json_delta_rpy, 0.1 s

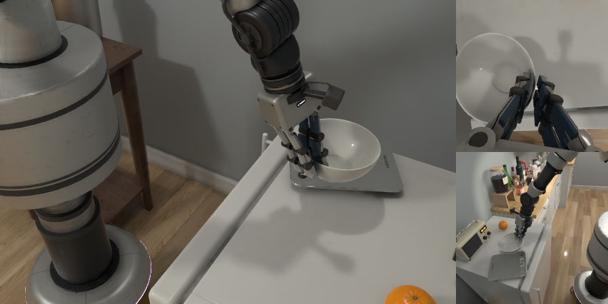R 109 -584 119, 13 -32 -94, -90 35 -24, 14. Camera -451 -752 610, 66 39 -64, 51 -86 0

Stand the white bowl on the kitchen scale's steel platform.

{"arm": {"position": {"x": 20.5, "y": -4.1, "z": -2.1}, "rotation": {"roll": 0.1, "pitch": 0.1, "yaw": 1.7}, "grip": 0.00}}
